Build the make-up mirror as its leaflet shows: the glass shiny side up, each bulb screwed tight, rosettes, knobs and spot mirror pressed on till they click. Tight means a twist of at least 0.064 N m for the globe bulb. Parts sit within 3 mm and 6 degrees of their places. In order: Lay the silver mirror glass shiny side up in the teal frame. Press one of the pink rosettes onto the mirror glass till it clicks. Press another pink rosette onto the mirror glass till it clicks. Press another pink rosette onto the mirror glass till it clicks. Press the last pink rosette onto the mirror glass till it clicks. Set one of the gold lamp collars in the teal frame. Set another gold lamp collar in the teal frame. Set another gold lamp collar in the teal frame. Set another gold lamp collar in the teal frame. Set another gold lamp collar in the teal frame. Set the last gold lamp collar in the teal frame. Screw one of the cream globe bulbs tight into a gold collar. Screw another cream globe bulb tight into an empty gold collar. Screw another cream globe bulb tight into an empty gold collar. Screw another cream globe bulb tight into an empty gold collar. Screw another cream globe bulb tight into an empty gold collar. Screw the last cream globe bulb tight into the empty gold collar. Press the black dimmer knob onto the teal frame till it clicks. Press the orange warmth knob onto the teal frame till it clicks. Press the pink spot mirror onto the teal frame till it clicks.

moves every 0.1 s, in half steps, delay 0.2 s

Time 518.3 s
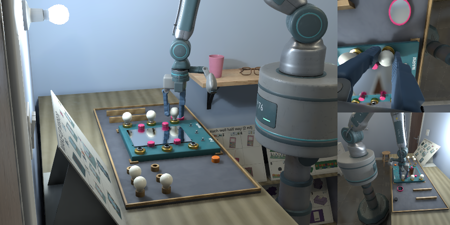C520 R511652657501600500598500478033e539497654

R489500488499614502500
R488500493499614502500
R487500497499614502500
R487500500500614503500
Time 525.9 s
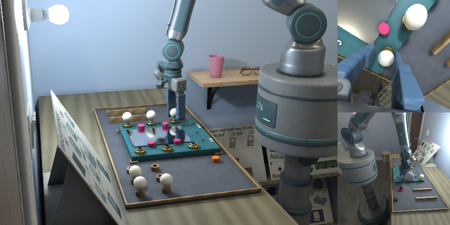C520 R505654662500600500444500583045e537500657

R491498482500396500500
R495498481500394500500
R499496479500394500500
R502496478499394502500
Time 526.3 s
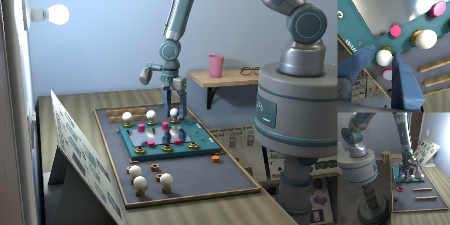C520 R502654660501600500407501537045e536501656

R507498479499394502500
R511498480499396502500
R515498481500396500500
R518498484500394500500
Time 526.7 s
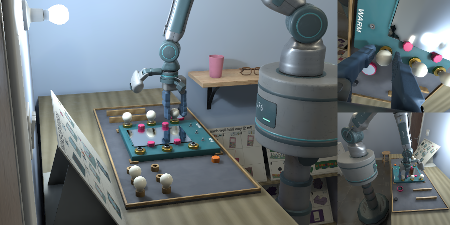C520 R502654656501600500409501458045e536500653

R519498490500394500500
R522496495500394500500
R523496498500394500500
R523498501498396499500
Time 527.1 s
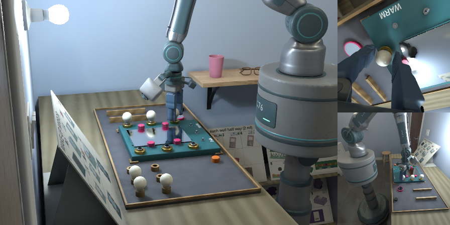C520 R505654653500600500467500406045e537499650

R522498505498396499500
R519498508500396500500
R517498511500402500500
R511498512501416498484
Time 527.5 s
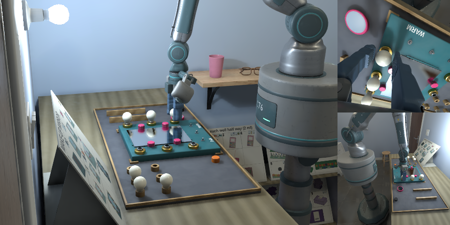C520 R510654653500600500545500411045e538498651

R502496510501452498500
R498496506500484500500
R497498503
R501498498500506500500
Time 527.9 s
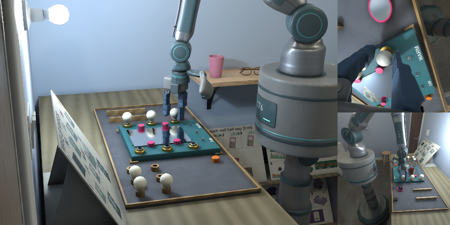C520 R511654656501600500587499451042e538498653

R500498497502528501500
R498498493502554501500
R494498492500582500500
R492498491499598502500
